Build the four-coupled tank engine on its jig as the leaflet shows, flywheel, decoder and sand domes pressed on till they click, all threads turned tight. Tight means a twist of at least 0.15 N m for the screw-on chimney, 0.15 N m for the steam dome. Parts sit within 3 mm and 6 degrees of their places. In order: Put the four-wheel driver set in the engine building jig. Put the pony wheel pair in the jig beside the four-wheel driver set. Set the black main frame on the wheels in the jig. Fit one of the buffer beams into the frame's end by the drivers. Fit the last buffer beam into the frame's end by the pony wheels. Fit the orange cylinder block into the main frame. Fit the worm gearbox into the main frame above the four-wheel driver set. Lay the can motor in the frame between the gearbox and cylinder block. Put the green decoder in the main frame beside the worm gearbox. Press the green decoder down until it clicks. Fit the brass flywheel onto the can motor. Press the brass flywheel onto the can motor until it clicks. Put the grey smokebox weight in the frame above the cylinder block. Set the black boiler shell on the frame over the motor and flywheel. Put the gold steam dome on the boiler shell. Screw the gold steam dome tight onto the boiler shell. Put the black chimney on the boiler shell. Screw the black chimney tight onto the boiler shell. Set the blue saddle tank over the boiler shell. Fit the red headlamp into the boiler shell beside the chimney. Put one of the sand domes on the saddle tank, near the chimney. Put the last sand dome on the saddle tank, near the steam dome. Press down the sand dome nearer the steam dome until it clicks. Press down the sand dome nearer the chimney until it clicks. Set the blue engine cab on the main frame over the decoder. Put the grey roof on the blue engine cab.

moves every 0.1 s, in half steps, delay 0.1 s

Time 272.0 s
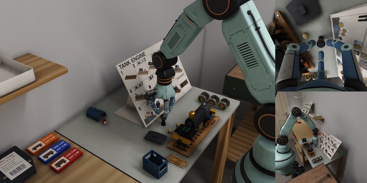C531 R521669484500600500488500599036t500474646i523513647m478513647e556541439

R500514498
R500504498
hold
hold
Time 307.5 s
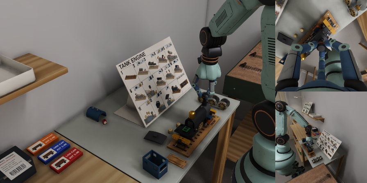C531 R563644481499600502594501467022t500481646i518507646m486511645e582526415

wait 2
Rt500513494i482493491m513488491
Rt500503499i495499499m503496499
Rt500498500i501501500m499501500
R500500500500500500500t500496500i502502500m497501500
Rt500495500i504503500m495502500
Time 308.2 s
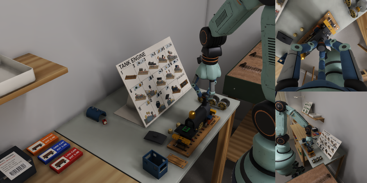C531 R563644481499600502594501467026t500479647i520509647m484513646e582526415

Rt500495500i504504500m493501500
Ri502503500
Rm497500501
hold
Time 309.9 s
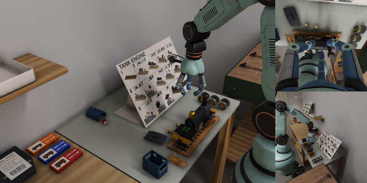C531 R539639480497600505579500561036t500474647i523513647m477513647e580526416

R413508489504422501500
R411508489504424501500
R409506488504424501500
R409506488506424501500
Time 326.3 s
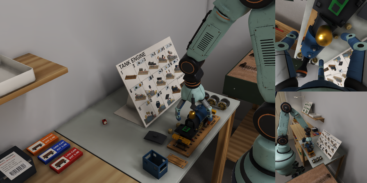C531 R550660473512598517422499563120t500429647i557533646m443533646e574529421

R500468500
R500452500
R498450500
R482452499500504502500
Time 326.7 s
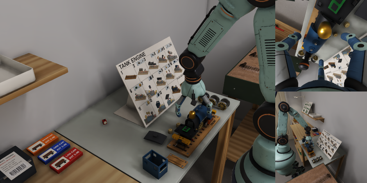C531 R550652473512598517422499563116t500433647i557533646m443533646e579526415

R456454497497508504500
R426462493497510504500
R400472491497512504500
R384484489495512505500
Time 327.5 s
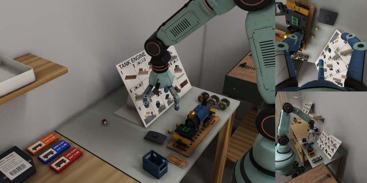C531 R512643469508599511433497574116t500433647i557533646m443533646e563532422

R378526488495512505500
R380528492497512508500
R382530494497512508500
R388534507495512507500
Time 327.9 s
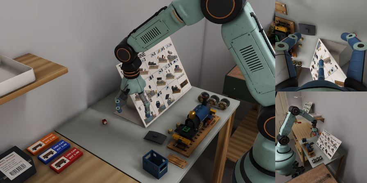C531 R485648466506600508439497580116t500433647i557533646m443533646e546543428

R404538534495512505500
R416544558495514505500
R428554576495514507500
R439562580495514507500
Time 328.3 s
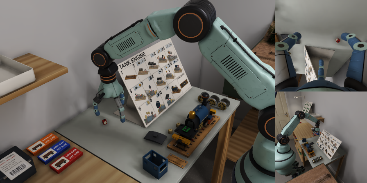C531 R465657474504600503448499585117t500433647i557533646m443533646e531561437

R453566568497512506500
R469562548499508504500
R484548526499504504500
R494530511
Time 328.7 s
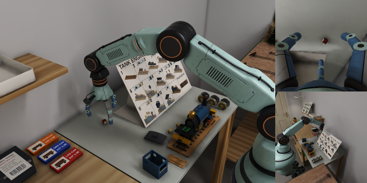C531 R456670487501600500454500589117t500433647i557533646m443533646e524576445

R499514504
R502504502
hold
hold
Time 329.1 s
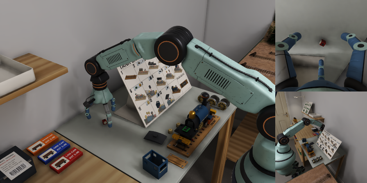C531 R456673487500600500455500589117t500433647i557533646m443533646e524577446

hold
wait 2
Rt500520500i482489500m518489500
Rt500536500i478487501m522487501
Rt500533500i480488501m520488501
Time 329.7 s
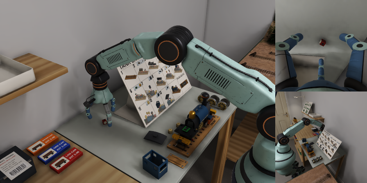C531 R456673487500600500455500589084t500452648i544526647m456526647e524577446

Rt500525499i483490501m517490501
Ri484491500m516490500
Ri485492499m515491499
hold
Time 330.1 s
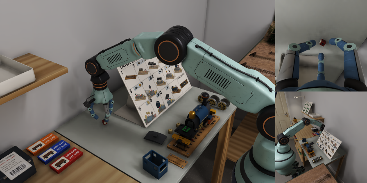C531 R456673487500600500455500589035t500477647i523514647m477513647e524577446

Ri495497499
hold
hold
R500516498500502500500
R502532498
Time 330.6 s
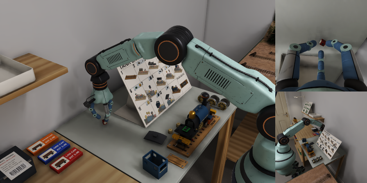C531 R456673487500600500455500589030t500477647i520512647m480511647e524577446

R502534498
R500526500
R500514500
hold
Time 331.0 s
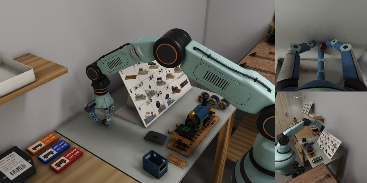C531 R456679487500600500455500590030t500477647i520512647m480511647e523580446

hold
hold
Ri497498501m503498501
hold
Rm503498501
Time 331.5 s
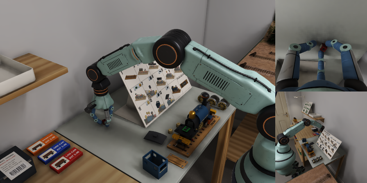C531 R456680487500600500455500589027t500477647i518511647m482510648e523579446

Ri497498500m504498500
Ri497498500m504498499
Ri496498500m505498499
Ri496498500m505497499
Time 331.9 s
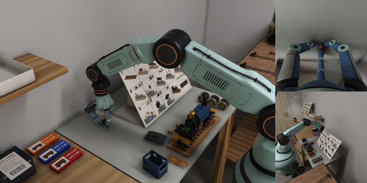C531 R456679487500600500455500589022t500477647i516509648m486508648e523579446

Ri495498499m505498499
Ri494498498m506498498
hold
hold
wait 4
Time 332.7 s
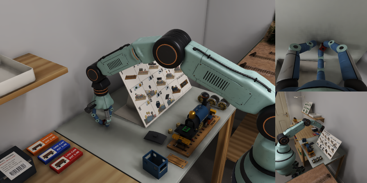C531 R456679487500600500455500589020t500477647i515508648m486507648e523579446

hold
R504480499500494500500
R513458494500486500500
R537436481500468500500
R564426465498452500500
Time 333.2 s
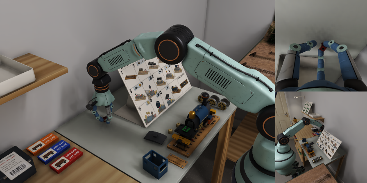C531 R460672485500600501444500583020t500477647i515508648m486507648e527571444

R580426449498444500500
R588436440500440498500
R595444447500438498500
R602452465498440498500
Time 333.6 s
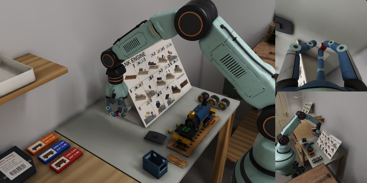C531 R478657474499600501414499551020t500477647i515508648m486506648e542549435

R613460487498442498500
R620464506498444498500
R623466518498448498500
R622468522498450498500
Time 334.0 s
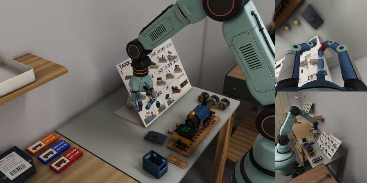C531 R504649474499600501401499512020t500477647i515508648m486506648e559536429

R622470524500450498500
R621470526500452498500
R621470526500452498500
R619470526500452498500
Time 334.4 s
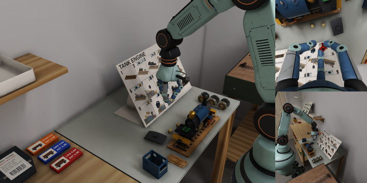C531 R530642479499600501403499475020t500477647i515508648m486506648e573529422

R621470528501450496500
R621472528501448496500
R616478525498446498500
R604484524500448498500
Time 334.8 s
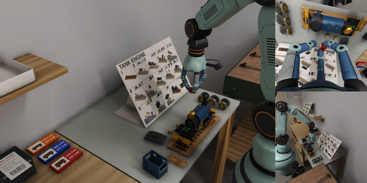C531 R559636485499600501423500436020t500477647i515508648m486506648e581526416

R578498518500454498500
R549518511501464496500
R523542508500480498500
R508558503500494498500
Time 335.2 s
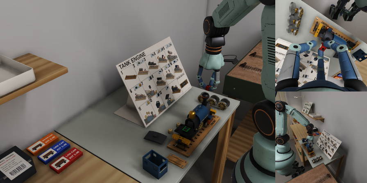C531 R568642488500600501439501421020t500477647i515508648m486506648e582526418

R500556500
R500542500
R500522498
hold
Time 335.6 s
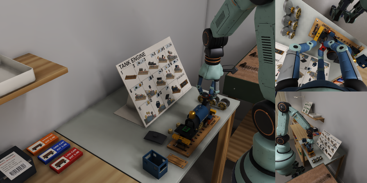C531 R568649488501600501438501421020t500477647i515508648m486506648e580528424

R500500500
hold
hold
R502502502500498500500
R504506503500496502500
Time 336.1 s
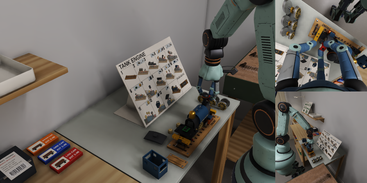C531 R569650488501600501439501421020t500477647i515508648m486506648e580528424

R504508503
R502510500
R500512500
R500510500
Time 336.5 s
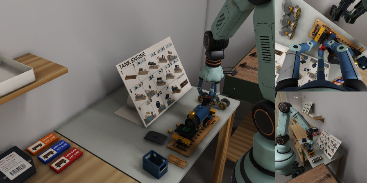C531 R569652488500600501440501420020t500477647i515508648m486506648e579528426

R500508500
R500506500
R500504500
R500502500
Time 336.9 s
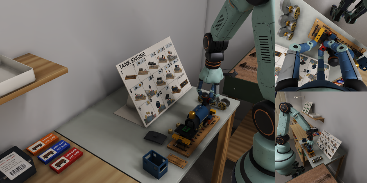C531 R569653488500600501440501420020t500477647i515508648m486506648e579529427

hold
hold
Ri497499499m503499499
Ri499500500m501500500
Rt500498500i502501500m498501500
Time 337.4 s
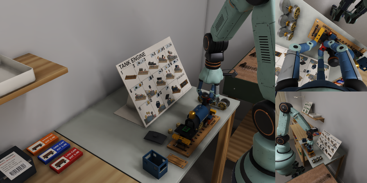C531 R569653488500600501440501420021t500477647i515508648m486506648e579529427

Rt500495500i504502500m496502500
Rt500499500
Rt500502500i504503500m496503500
Rt500504500i503503499m496504499
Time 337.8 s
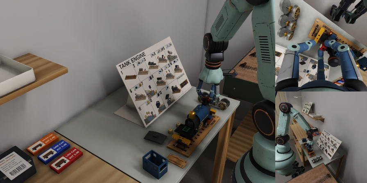C531 R569653488500600501440501420027t500474647i518509648m483508648e579529427

hold
Ri500501499m499502499
hold
R500488500
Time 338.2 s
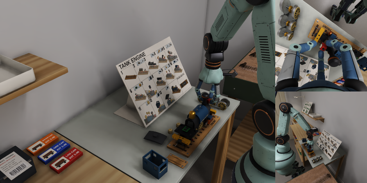C531 R569653488500600501440501420030t500478647i520512647m480511647e579529427

R500468500
R500450500
R500438498
R498442500498502500500
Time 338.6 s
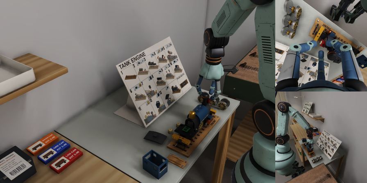C531 R569645488500600501440501420029t500478647i520512647m480512647e581527420

R492458499498508500500
R473474494500522500500
R444486485500540498500
R419500476500552498500
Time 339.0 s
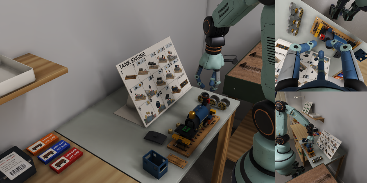C531 R563636486501600501427501432029t500478647i520512647m480512647e582526415

R406520466500556500500
R405538457500558502500
R410554452500560502500
R416562453500558502500
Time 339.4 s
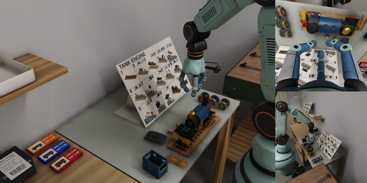C531 R542644478501600501405501469029t500478647i520512647m480512647e578527419

R421564458500556502500
R428560469500552502500
R442550481502544502500
R461540492502532502500
